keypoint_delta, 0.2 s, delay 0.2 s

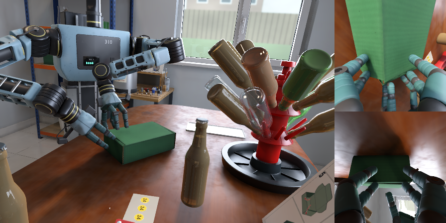R -192 320 700, 55 69 47, -64 0 77, 46, tips 19 -31 131, 19 31 131, -19 31 131, -19 -32 131. L -164 309 769, 35 84 -41, 54 -54 -65, 73, tips 18 41 131, 19 -48 130, -19 -48 130, -19 42 131. Base. Camera 1136, 2 29 96, 100 -7 0

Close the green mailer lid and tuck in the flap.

R503508500497505498491502504t500500500i500501500m500499500r500500501 L504504496492505510511489486i500513501m500515500r500500500 B500500500
